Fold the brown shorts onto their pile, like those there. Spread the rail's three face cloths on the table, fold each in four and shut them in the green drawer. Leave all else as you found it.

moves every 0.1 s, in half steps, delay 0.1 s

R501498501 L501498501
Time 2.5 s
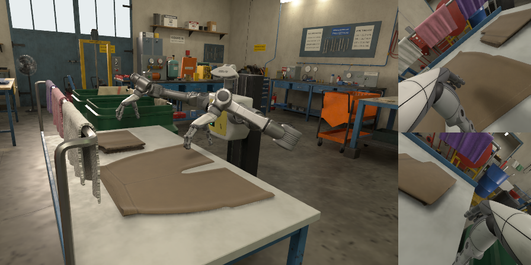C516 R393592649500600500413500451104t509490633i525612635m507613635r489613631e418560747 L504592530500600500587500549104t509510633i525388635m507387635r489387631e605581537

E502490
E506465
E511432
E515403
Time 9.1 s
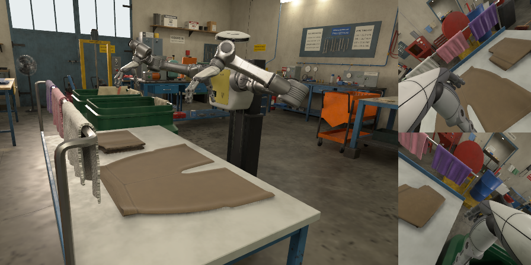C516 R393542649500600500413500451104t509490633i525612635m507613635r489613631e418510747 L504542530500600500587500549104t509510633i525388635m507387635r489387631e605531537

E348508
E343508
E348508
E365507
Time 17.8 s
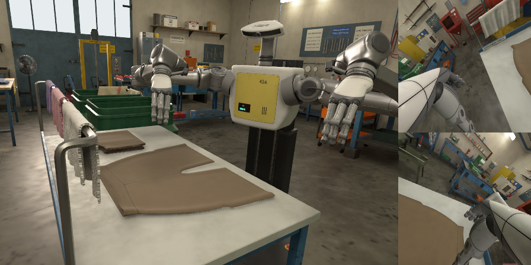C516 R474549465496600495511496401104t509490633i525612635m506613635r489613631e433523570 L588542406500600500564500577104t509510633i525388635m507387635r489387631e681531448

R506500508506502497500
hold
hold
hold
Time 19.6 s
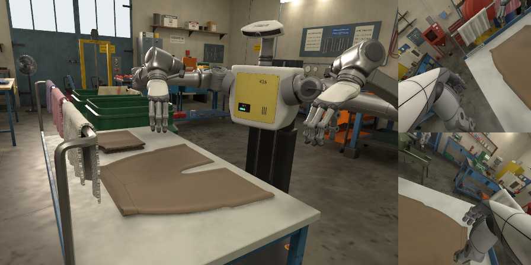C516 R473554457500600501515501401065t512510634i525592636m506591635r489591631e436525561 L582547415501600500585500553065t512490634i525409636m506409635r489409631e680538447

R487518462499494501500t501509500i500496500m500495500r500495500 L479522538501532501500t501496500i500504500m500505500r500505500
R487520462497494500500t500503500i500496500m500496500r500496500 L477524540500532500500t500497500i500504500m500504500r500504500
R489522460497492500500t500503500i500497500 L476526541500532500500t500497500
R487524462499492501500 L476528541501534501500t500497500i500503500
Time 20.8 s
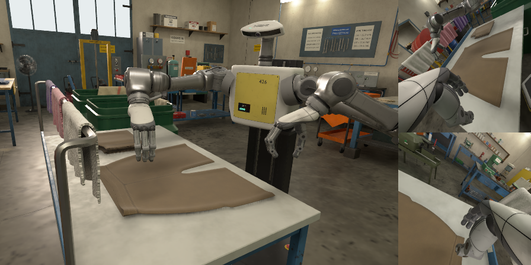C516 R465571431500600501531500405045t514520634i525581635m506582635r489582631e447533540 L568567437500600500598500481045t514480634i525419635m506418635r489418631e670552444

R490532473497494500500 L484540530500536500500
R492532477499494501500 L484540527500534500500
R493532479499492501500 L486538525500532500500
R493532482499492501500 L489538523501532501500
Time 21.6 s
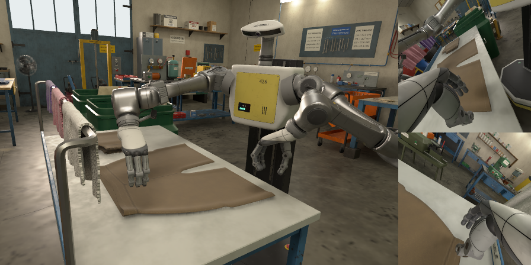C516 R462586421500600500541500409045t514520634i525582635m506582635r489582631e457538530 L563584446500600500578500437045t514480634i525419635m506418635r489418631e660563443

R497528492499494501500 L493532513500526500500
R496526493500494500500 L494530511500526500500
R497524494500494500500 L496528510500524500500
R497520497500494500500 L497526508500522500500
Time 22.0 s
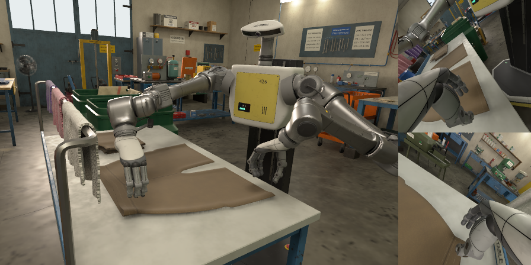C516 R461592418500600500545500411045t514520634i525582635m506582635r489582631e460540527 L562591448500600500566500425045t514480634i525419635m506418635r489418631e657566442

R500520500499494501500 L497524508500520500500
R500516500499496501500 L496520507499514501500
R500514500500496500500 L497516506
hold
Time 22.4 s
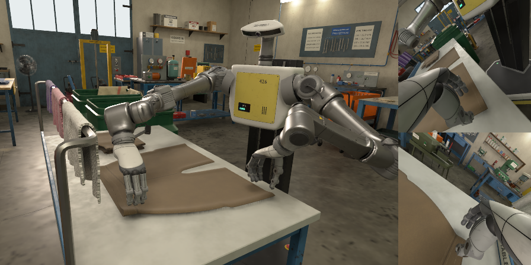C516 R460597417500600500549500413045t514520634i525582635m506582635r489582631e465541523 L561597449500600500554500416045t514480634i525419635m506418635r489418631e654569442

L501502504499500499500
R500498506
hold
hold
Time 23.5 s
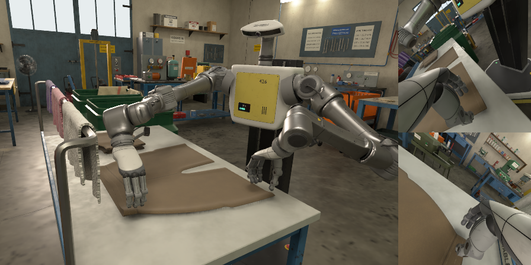C516 R460597417500600500549500413045t514520634i525582635m506582635r489582631e465541523 L561597449500600500554500416045t514480634i525419635m506418635r489418631e653569442

R501508504 L501508501
R501516504 L504516501
R500520506 L506520500
R501522507 L507522499
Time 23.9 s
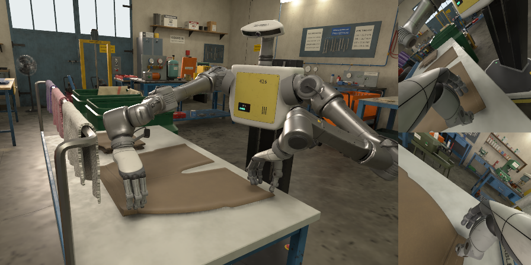C516 R460599417500600500549500413045t514520634i525582635m506582635r489582631e466542522 L561599449500600500554500416045t514480634i525419635m506418635r489418631e654570443

R503520506 L506520497500500500500
R501516504497500500500 L504516499
R501510504 L503512500
R500504506 L501506501500500500500
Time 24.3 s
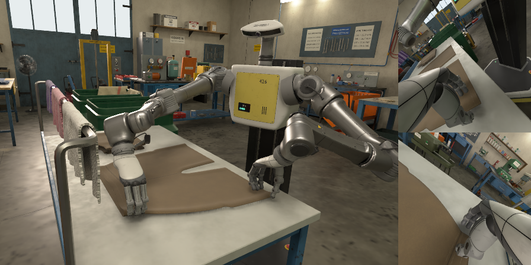C516 R460604417500600499549499413045t514520634i525582635m506582635r489582631e466545523 L563604448500600500554500416045t514480634i525419635m506418635r489418631e656572445

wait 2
R501498504
hold
R501500504 L500500503
R501502504
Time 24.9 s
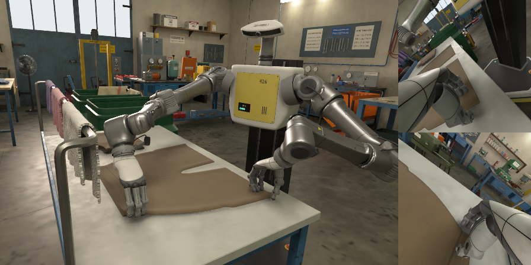C516 R460605417500600499549499413045t514520634i525582635m506582635r489582631e467545523 L563605448500600500554500416045t514480634i525419635m506418635r489418631e656572445

R501504504 L500500503
R501504504 L500500503
R500504506 L500502503
R500504506 L500504503
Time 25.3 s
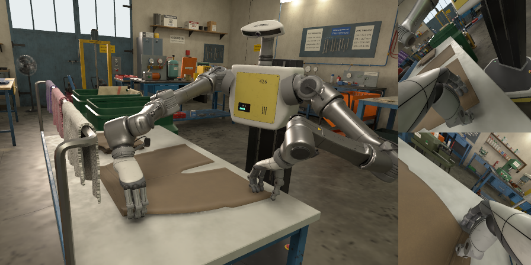C516 R460606417500600499549499413045t514520634i525582635m506582635r489582631e467546522 L563606448500600500554500416045t514480634i525419635m506418635r489418631e656572445

L499504501
L499504501
R501504504 L499504501
Rt500499501 L500504503
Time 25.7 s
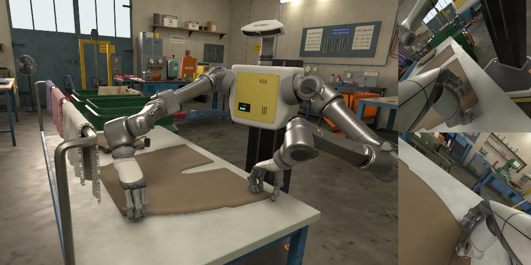C516 R460606417500600499549500413045t514521634i525582635m506582635r489582631e468546522 L563606448500600500554500416045t514480634i525419635m506419635r489418631e656572445

Li500499500
Rt500498501
hold
Lm500499501
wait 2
Rt500501500r500497500 Lt500498500i500502500m500502500r500503500
R499504507t500506499i500497500m500499500r500494500 L499502504t500494500m500501500r500506500
Rt500502500i500499500r500499500 Lt500499500i500500501r500501500
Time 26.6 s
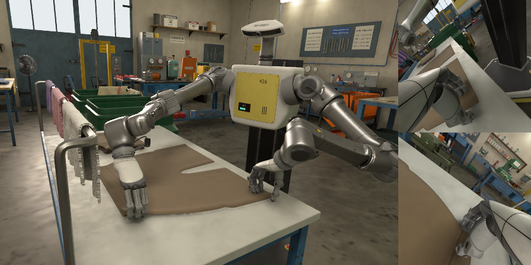C516 R460606417500600500550500413045t514521634i525581635m506582635r489581631e468546522 L563607448500600501554501416044t514479634i525420635m506419635r489419631e655573445

R499504510t501503500i500496500m500495500r500498500 L497502506t500498500i500503500m500504500r500502500
Rt501504500i500495500r500496500 Lt500497500i500504500r500504500
R499504507m500495500 L497502506i500505500m500504500
R499504507t501504500i500495500m500495500r500495500 L497502506m500504500r500505500
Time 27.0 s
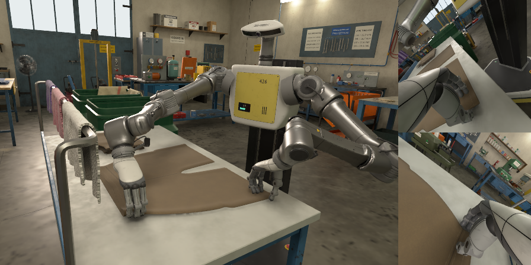C516 R460606418500600500549500413037t514524634i525578635m506578635r489578631e467546523 L562607449500600501554501416038t514477634i525423635m507422635r489422631e655573445

R500504508i500496500m500495500r500497500 Lt501497500i500504500m500504500r500503500
R499504510t501503500i500495500m500495500r500495500 L499502504t501497500i500504500m500504500r500505500
Rt501503500i500496500m500495500 L499502507t501497500i500504500m500504500
R499504507t500503500i500495500m500495500r500495500 Lt501497500i500504500m500504500r500505500
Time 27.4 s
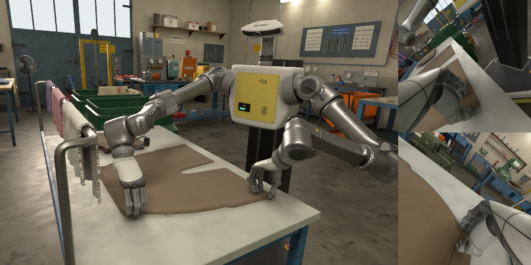C516 R459606419500600499549500413027t515528634i525571636m506572635r489571631e465547524 L561606450500600501554501416028t515472634i525428635m507427635r489429631e655573445

R499504507t500503501i500496500m500495500 L499504504t500497500i500504500m500504500
R497504508t501506501i500494500m500495500r500495500 L499504504t501497500i500504500m500504500r500505500
R497506508t501504501m500496500 L499504504t501496500i500504500m500504500
R499506507t501505500i500494500m500494500r500495500 L499504504t501494500i500504500m500504500r500505500
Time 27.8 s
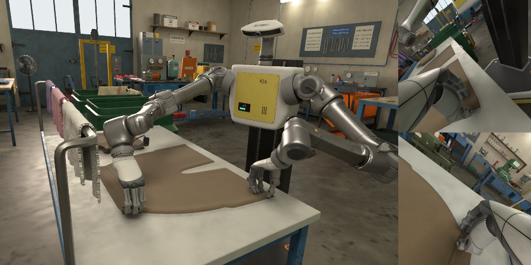C516 R459606419500600499549500413018t515532635i525567636m506566636r489566631e465547525 L561607451500600500554501416021t515469634i525432635m507432635r489434631e654573445

R500506508t501506500 L499504504t501496500i500504500m500504500
R500506508t501506500i500493500m500494500r500495500 L500504506t501496500i500504500m500504500r500505500
R499506507t501506499i500493499m500494499r500495500 L499504507t501495500i500504500m500505500r500505500
R499506507t501507499i500492499m500493499r500495500 Li500505500m500505500r500505500
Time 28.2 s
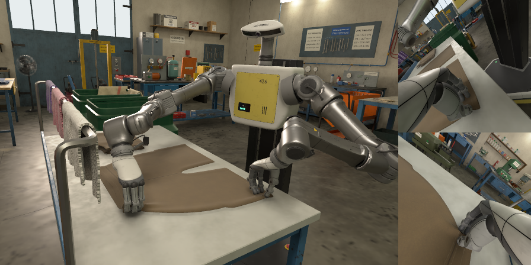C516 R459606420500600499550500413010t516536635i525562636m506562636r489562631e464547526 L561606451500600500554500416015t516466634i525435635m507435635r489438631e654574445

Rt501503499i500492499m500493499r500494500 L500506503t501494500i500505500m500505500r500505500
Ri500493499m500494500r500494500 Lt501493500i500505500m500505500r500505500
Rm500494499r500494500 L501504501i500505500m500505500r500505500
R499506504t502514496i497493497m500497498 Lt501497499i500506500m500506500r500504500
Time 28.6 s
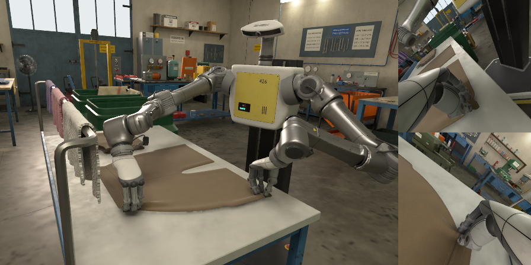C516 R459606420500600499550499413003t516536635i526555636m507555636r489554632e464547526 L560606452500600500554500416007t516463636i525441636m507440636r489446632e654574445

Rt503529490i495486494m499493496 L501506501i500506499m500501499
Rt505541481i494479490m499489493 Lt501494499i500506499m500502499
Rt505541480i495479489 Lt503479494i498509496m499506497
Rt505540480 Lt504466486i496515493m499510496
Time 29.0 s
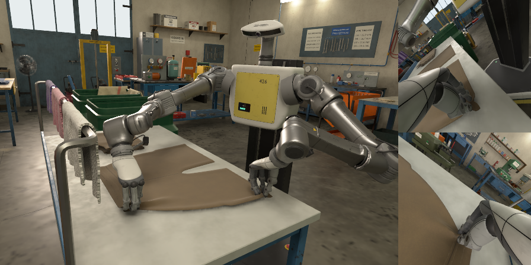C516 R458606421500600499549499413000t516538635i524553635m507555635r489551632e464547526 L560606452500600500554500416002t516462635i525446636m507441635r489449632e654574445

Rt505540480 Lt505461480i495518490m499512494
Rt505539480 Lt504467482
Rt505539480i494478489 Lt504470483m500506497
Rt505539480 Lt503470484
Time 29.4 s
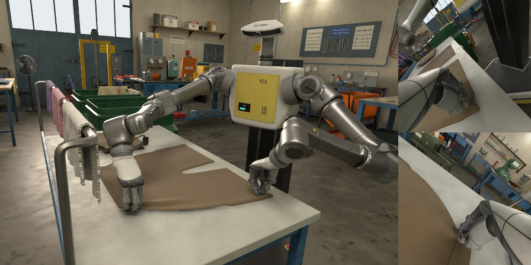C516 R458606420500600499549499413000t517539634i525554636m508555636r489551632e463547526 L560606452500600500554500416000t519450632i526445635m506449632r489449632e654574445

R500502506t505539480 L501500504t503470484i494521490
R500496506503500500500t505539481m497487494 L500494506t503470483
R499488507t505539481 L500484506t503470483i494523489
R500478508t505539481 L500470506t503471483i493523489m499506497
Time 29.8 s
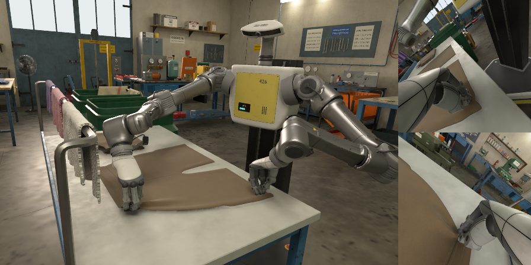C516 R458605421500600501549501413000t517540634i525554636m506555636r489551632e463547526 L560605452500600500554500416000t519449632i526444636m507449633r489449632e654573445

R499470510t505539481m499488493 L499462507t503471483
R499468510t505539480m500488493 L496460510t503471483
R497470508t505538480 L496460510t503471483
R497472508t505538481 L496460510t503473485i494522489m500504498r500496500
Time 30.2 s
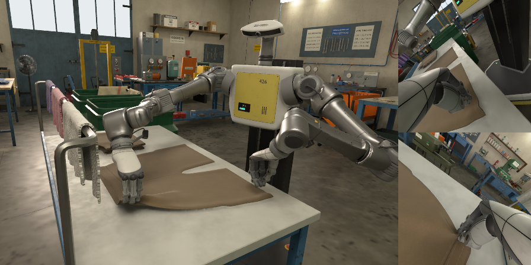C516 R458600422500600500549500413000t517541634i525555636m508553635r489551632e460545528 L560597453500600500554500416000t519448632i526443636m506451632r489449632e653570442

R496472510t505539480i494476488 L494460508t504480490i495517492m500502499
R494470511t505539480 L494462511t503488494i497512495m500499501
R496476510t505539480 L496472510t501496497i498508497m499497502
Rt505539480 Lt499504500i500504499m500495502
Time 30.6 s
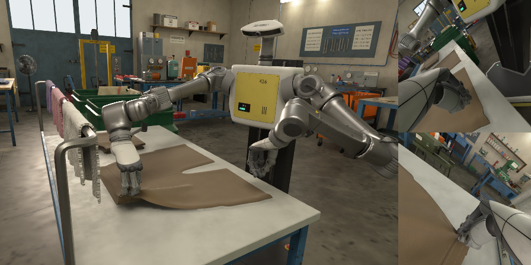C516 R457594423500600500549500413000t517541634i525555636m509553635r489551632e458543530 L559590455500600500554500416000t519449632i527443636m506450633r489445632e651566440

Rt505539480 L501496501t499505500i499502499
Rt505539480 Lm500496502
Rt505539480 Lm500496502
Rt505539480 Li499502500
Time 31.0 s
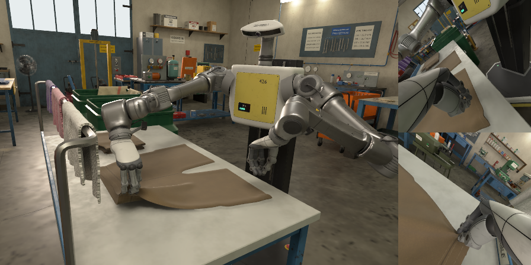C516 R457594423500600501549501413000t517541634i525555636m508554635r489551632e458543530 L559590455500600500554500416000t518453632i526444636m506447634r489445632e651566440

Rt505539480 L497500503t499504501i500499501m500495502r500497500
Rt505539480 L494502500t497515502i502487502m500490501r500491500
Rt505539480 L494506497t496526501i501478502m500479501r500479501
Rt505539480 L494506497501500501500t496527501i500473500m500476501r500476500
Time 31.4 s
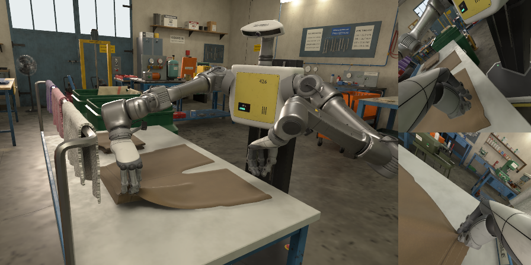C516 R457594423500600501549500413000t517541634i525555636m508554635r489551632e458543530 L558590454500600500554500416015t516467634i527435638m506436635r489435632e650567440

Rt505539480 L494508497m500483500r500483500
Rt505539480 L494508497t499508500i498493497m500488500r500489499
Rt505539480 L496510499i499496498
Rt505539480 L494510500501500501500
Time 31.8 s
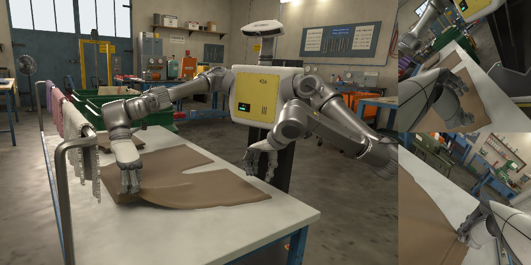C516 R457594423500600501549501413000t517541634i525555636m508554635r489551632e458543530 L557593453500600501554501416052t513484634i525417637m506416636r489416631e650568440

Rt505539480 L496512499t500499500i500497499
Rt505539480 L497514500i500499499
Rt505539480 L497514500i499500499m501500499
Rt505539480 L497514500
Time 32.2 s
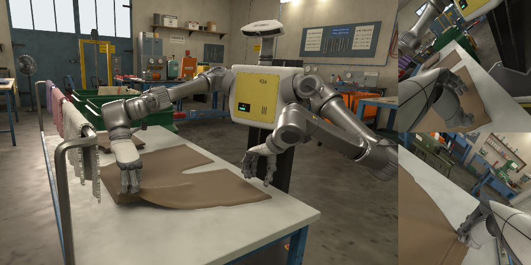C516 R457594423500600501549501413000t517541634i525555636m508554635r489551632e458543530 L556595453499600502554502416053t513484634i525415636m506415636r489415631e650569441

Rt505539480 L499516501501500501500
Rt505539480 L499516501
Rt505539480 L499516501
Rt505539480 L499516501
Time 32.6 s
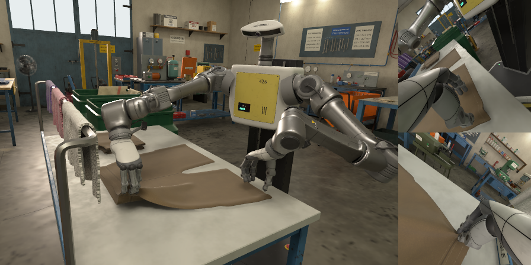C516 R457594423500600501549501413000t517541634i525555636m508554635r489551632e458543530 L556599452498600503554503416052t513484634i524415635m507415635r489415631e650571442

Rt505539480 L500516503501500501500
Rt505539480 L500516503
Rt505539480 L500516503
Rt505539480 L500514503
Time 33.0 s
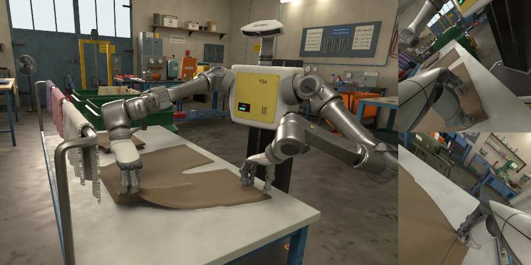C516 R457594423500600501549501413000t517541634i525555636m508554635r489551632e458543530 L556603452498600504554504416052t513484634i524415635m507415635r489415631e650573443

Rt505539480 L500510503
Rt505539480
Rt505539480
Rt505539480
Rt505539480
Rt505539480 L501500501
Rt505539480 L500502503
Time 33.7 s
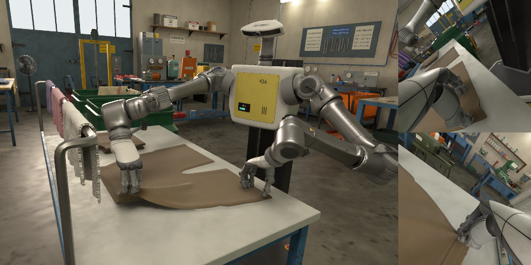C516 R457594423500600501549501413000t517541634i525555636m508554635r489551632e458543530 L556605452498600504554504416052t513484634i524415635m507415635r489415631e650574444

Rt505539480 L500504503
Rt505539480 L500506503
Rt505539480 L500506503
Rt505539480 L500504503
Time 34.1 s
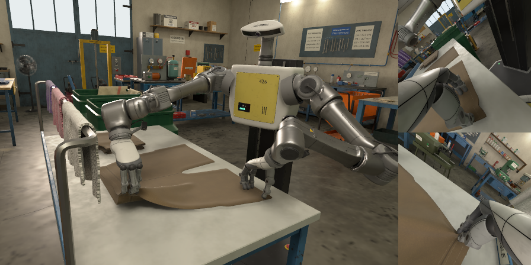C516 R457594423500600501549500413000t517541634i525555636m508554635r489551632e458543530 L556606452498600504554504416052t513484634i524415635m507415635r489415631e650575444

Rt505539480 L500504503
Rt505539480 L500506503
Rt505539480
Rt505539480 L500504503t500499501
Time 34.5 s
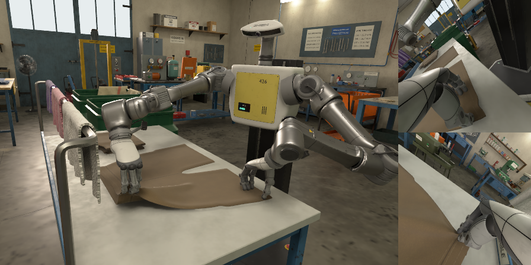C516 R457594423500600501549500413000t517541634i525555636m508554635r489551632e458543530 L556607452498600503554503416052t513484634i524415635m507415635r489415631e650575444

Rt505539480 Lt500497500i500503500m500503500r500502500
Rt505539480 L499504504t501489500i500506500r500505500
Rt505539480 L499504504t502477496i499512498m499506499
Rt505539480 Lt503470493i499516497m499508498r500505500
Rt505539480 L500502503t502472492i499516496m500510498r500505500
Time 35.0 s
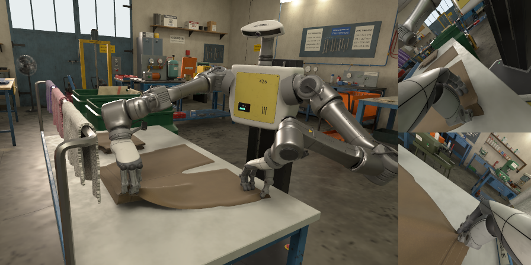C516 R457594423500600501549501413000t517541634i525555636m508554635r489551632e458543530 L556607452498600503554504416026t516465631i524425634m506421634r489420631e650575444

Rt505539480 L500500503t500488496i500510498m500508499r500507500
Rt505539480 Lt498502502i500503501m500505501r500507500
Rt505539480 L499502504t497508504i501499502r500507500
Rt505539480 Lt497509504i501498502r500505500
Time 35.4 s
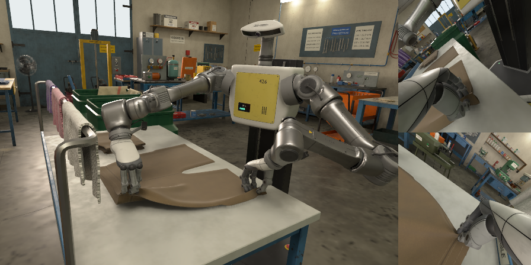C516 R457594423500600501549501413000t517541634i525555636m508554635r489551632e458543530 L556607452498600504554504416009t518456629i524434633m506428634r489427631e650575445

Rt505539480 L500504503t498506503r500505500
R500498503t505539480 L501504501500500500500t498505502m500501501r500504500
Rt505539480 Lt499505502i500497501
Rt505539480 Li500496501m500500501r500501500
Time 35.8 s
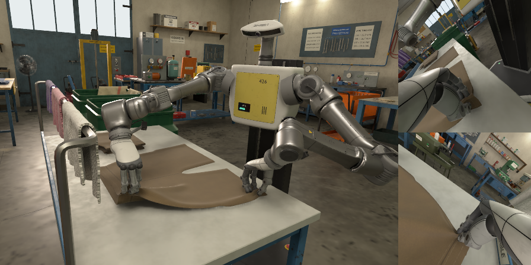C516 R457594423500600501549500413000t517541634i525555636m508554635r489551632e458543530 L555607453497600504554505416015t517462632i524434634m506429635r489434632e650575445

Rt505539480 L500506503t498509502i500494502m500498501r500495500
Rt505539480 Lt498512502i501491502m500495501r500491500
Rt505539480 Lt498513502i501491501m500494501r500490500
Rt505539480 L500506503t498513502i501491501m500494501
Rt505539480 Lt498513501i500492500m500496500
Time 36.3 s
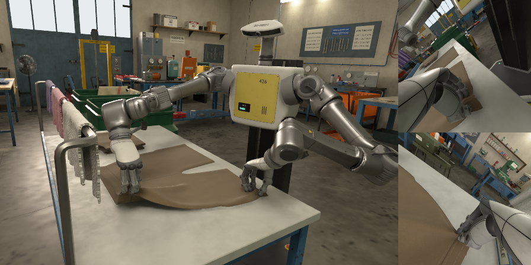C516 R457594423500600501549500413000t517541634i525555636m508554635r489551632e458543530 L555607453497600504554505416026t516468633i525427635m506425635r489424632e650575444

Rt505539480 L501506501t498513501m500497500
Rt505539480 L501504501t498512501i500496500
Rt505539480 Lt499504501i500499500r500503500
Rt505539480 L500506503t501491499i500505499m500503499r500504500
